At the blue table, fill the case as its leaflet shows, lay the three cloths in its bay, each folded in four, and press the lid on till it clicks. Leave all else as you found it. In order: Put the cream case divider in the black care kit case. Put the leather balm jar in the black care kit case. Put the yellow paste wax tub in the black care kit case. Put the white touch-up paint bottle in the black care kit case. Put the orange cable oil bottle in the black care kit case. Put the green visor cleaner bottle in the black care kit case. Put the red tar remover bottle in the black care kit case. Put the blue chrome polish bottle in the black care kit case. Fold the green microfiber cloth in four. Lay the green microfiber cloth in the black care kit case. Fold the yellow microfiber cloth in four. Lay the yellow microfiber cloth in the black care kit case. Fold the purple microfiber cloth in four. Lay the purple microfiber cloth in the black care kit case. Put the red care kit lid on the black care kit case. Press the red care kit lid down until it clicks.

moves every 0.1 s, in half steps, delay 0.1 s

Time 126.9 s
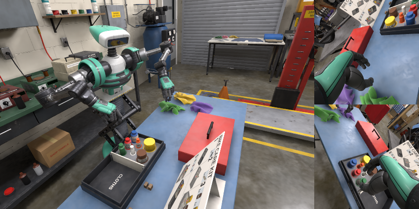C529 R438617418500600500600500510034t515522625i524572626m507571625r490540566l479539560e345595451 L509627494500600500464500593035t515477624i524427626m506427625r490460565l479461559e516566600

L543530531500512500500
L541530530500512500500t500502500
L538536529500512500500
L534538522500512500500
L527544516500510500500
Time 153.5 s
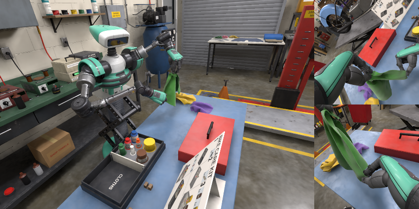C529 R500627490509573568595514472000t515539625i524549625m507549626r490543556l478542551e392609445 L523585503500600500442500581000t514463624i524453625m505450625r490457556l478458551e510550607

R487470460477492500500 L501502502
R490466461477492500500 L501500502
R491464463477490500500 L499500504
R491462465478490499500 L499502504
R494460466479492501500 L501502504500498500500
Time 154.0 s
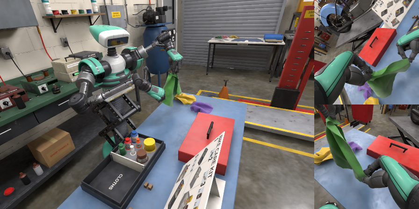C529 R497619479505586552597508478000t515540625i524549625m507549626r490543556l478542551e392602443 L523585503500600500441500581000t514463624i524453625m505450625r490457556l478458551e510550608

R496458467477492500500
R500458470477492500500 L501500502
R501456474477492500500 L499500503
R503454478477492500500 L499502504
R503452478478492499500
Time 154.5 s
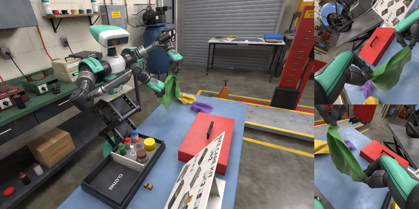C529 R497608470502594533599504484000t515540625i524549625m507549626r490543556l478542551e395596442 L523586504500600500440500580000t514463624i524453625m505450625r490457556l478458551e510551608

R504452482478492499500 L501502502500498500500
R506450483477492500500 L501500502
R509450488477492500500 L499500504
R511452490478492499500 L499500504
R511458494481492501500
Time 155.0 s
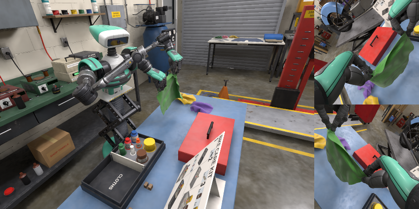C529 R499595464500599513600501491000t515540625i524549625m507549625r490543556l478542551e402588443 L523587505500600500440500580000t514463624i524453625m505450625r490457556l478458551e510551609

R509464495483494500500 L501502502
R507472495487496500500
R504480499491498499500
R502488499496498499500
hold
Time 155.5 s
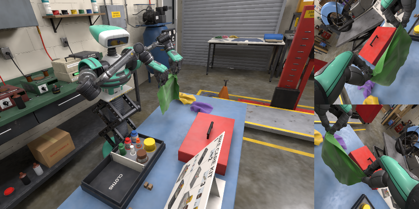C529 R501587463500600500600500495000t515540625i524549625m507549625r490543556l478542551e407582445 L523587505500600499440500580000t514463624i524453625m505450625r490457556l478458551e510551609

hold
hold
hold
hold
hold
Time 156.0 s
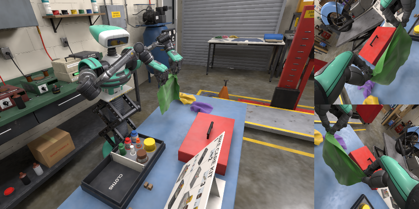C529 R501587463500600500600500495000t515540625i524549625m507549625r490543556l478542551e408582445 L523587505500600499440500580000t514463624i524453625m505450625r490457556l478458551e510551609

hold
hold
hold
hold
hold
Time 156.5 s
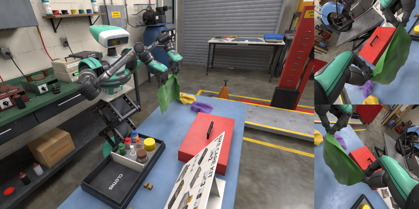C529 R501587463500600500600500495000t515540625i524549625m507549625r490543556l478542551e408582445 L523587505500600499440500580000t514463624i524453625m505450625r490457556l478458551e510551609

hold
hold
hold
hold
hold
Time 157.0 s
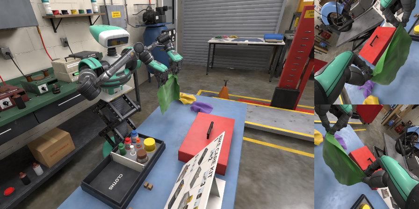C529 R501587463500600500600500495000t515540625i524549625m507549625r490543556l478542551e408582445 L523587505500600499440500580000t514463624i524453625m505450625r490457556l478458551e510551609

hold
hold
hold
R501498502 L501502504499498503500
R501496502500502500500 L502506506498498505500
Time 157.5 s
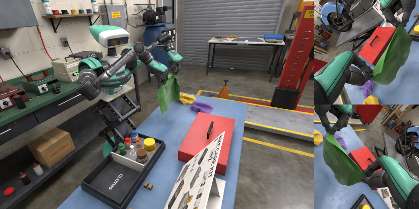C529 R501587463500600500600500495000t515540625i524549625m507549625r490543556l478542551e408582445 L523587505500600499439500580000t514463624i524453625m505450625r490457556l478458551e510551609

R501494504500504500500 L501512508495498510500
R503492508500504500500 L501516508495498515500
R502488510500506500500e503486501 L503522509492498518500
R502486510498508501500 L503526509489498521500
R503486509500508500500 L501528508487496524500e506524528
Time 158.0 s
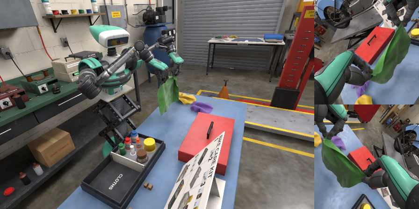C529 R502585464500600500600500491000t516540625i524549625m507549625r490543556l478542551e409581445 L524591506488599494438497578000t514463624i524453625m505450626r490457556l478458551e512555613

R504486511500508500500 L501528508487496524500
R504486511500508500500 L500528506487496524500
R504486511500508500500 L499528504487496524500
R504486511500508500500 L496528501488498526500
R502486512500508500500 L496528499488498526500
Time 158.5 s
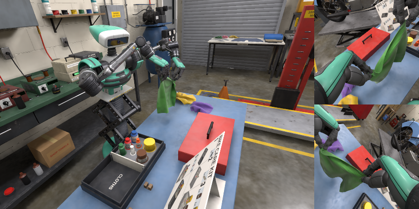C529 R503582468500600500599500483000t516540625i524549625m507549625r490543556l478542551e411577446 L523599507467593482436492577000t514463624i524453625m505450625r490457556l478458551e513562619

R502486512500508500500 L497526499487496524500
R504484511499508498500 L495526498487496524500
R504484511500508500500 L494526496487496524500
R504486511500508500500 L493524492487496524500
R504486511500508500500 L493522492487496524500
